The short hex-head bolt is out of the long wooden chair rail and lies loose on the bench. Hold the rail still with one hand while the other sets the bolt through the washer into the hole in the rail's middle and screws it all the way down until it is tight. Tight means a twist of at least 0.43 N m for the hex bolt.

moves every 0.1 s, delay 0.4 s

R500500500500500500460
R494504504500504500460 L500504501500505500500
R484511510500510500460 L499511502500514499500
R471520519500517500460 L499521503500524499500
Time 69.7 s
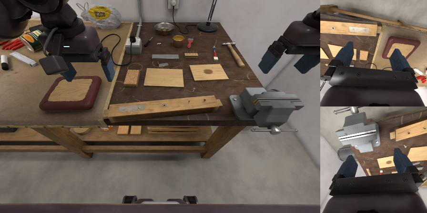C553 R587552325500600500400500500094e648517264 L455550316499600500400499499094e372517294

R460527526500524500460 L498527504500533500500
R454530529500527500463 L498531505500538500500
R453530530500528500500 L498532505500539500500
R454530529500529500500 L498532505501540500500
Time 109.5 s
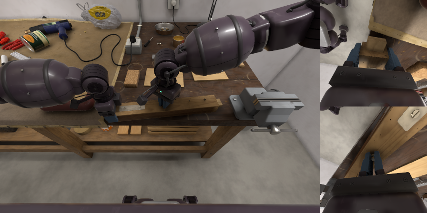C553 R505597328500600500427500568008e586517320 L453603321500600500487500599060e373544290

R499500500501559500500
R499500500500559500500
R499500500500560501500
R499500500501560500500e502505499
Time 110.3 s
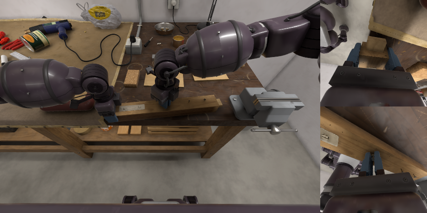C553 R505597327500600500575500567008e587522320 L453603321500600500487500599060e373544290

R500500500500559500500
R500500500500559500500
R500500500500558500510
R500500500500544500508
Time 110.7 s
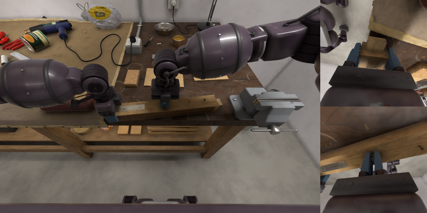C553 R505597327500600500598500479008e588526319 L453603321500600500487500599060e373544290

R500500500500522500500
hold
hold
hold
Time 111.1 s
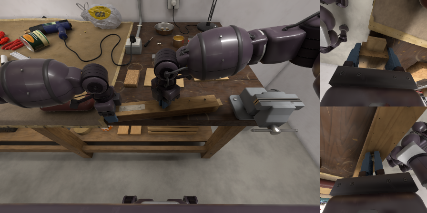C553 R505597327500600500556500417008e589529319 L453603321500600500487500599060e373544290

R500500499500477500500e498494501
R500500499500454500500
R500499500500442500500
R500500500500442500500e497492501
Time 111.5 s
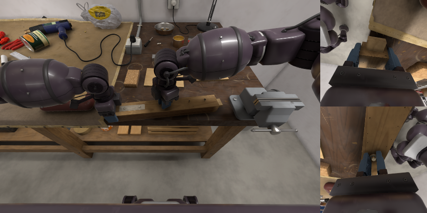C553 R505597327500600500552500414016e589529319 L453603321500600500487500599060e373544290

R500500500500441500500
R500499500500441500500
R500500499500441500500e498493502
R500500500500442500500
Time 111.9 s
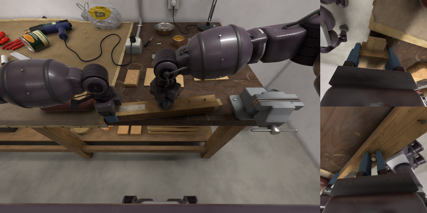C553 R505597327500600500592500460016e589527319 L453603321500600500487500599060e373544290

R500500500500441500500
R501500500500441500500e498492500
R500500500500441500500
R499499500500442500500
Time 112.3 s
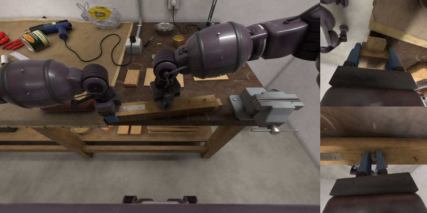C553 R505597327500600500587500550016e587523320 L453603321500600500487500599060e373544290

R500500499499442500500
R501500500499441500500e499493501
R501500500500441500500
R500499500500441501500
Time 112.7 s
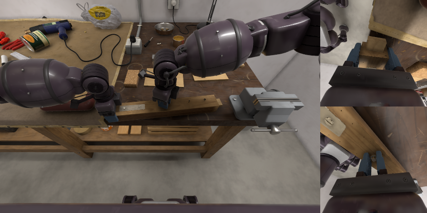C553 R505597328501600501521499598016e586521320 L453604321500600500487500599060e374544291

R500500500500442500500e498494500
R500500500500442500500
R499499500500441500500
R500500499500441500500
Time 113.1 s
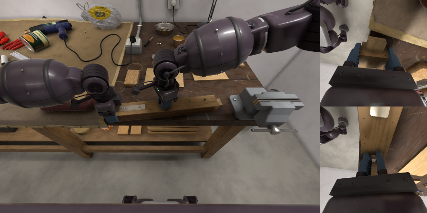C553 R505597327500600500451500587016e586519320 L453603321500600500487500599060e373544290

R500500500500441500500e498494501
R500500500500441500500
R500499500500442500500
R500500500500442500500e498495500
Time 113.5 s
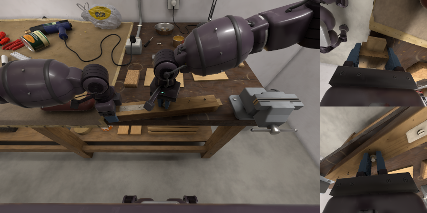C553 R505597328500600500403500522016e585517321 L453604321500600500487500599060e373544291

R500500500500443500483
R500500500500460500500
R501500499500482500500
hold
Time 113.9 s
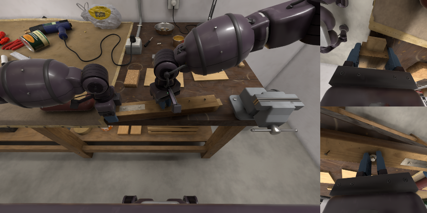C553 R505597327500600500424500435016e584515321 L453603321500600500487500599060e373544290

hold
hold
R499500499500502500500
R499500500500519500500
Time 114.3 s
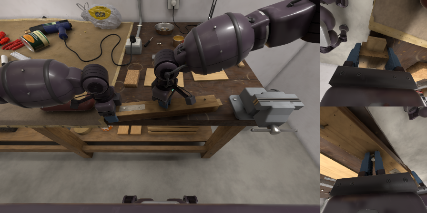C553 R505597327500600500452500412009e584514321 L453604321500600500487500599060e373544290

R499500499500540500500
R499499499500555500500e500502500
R499499499500559500500
R499500499500559500500
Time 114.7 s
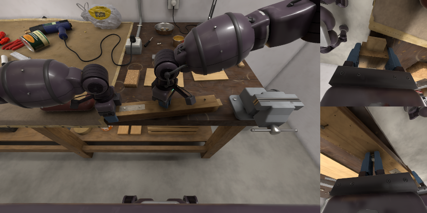C553 R505597328500600501444500417008e584514321 L453604321500600500487500599060e373544290

R500500499500559500500
R500500499500560500500e501503500
R499500499500560500500
R499499499500559500500
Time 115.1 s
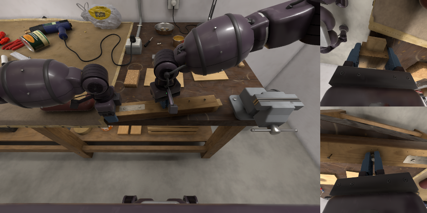C553 R505597328500600501404501471008e584515321 L453604321500600500487500599060e373544290

R499500499500559501500
R499500499500559501500e502504500
R499500499500559500500
R499500500500559500500
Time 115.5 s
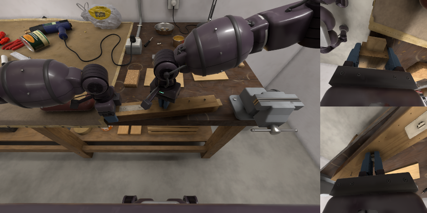C553 R505597328501600500415500552008e585517321 L453604321500600500487500599060e373544290

R499500500500559500500
R500499500501559500500
R499500500501559500500e502504499
R499500500500559500500
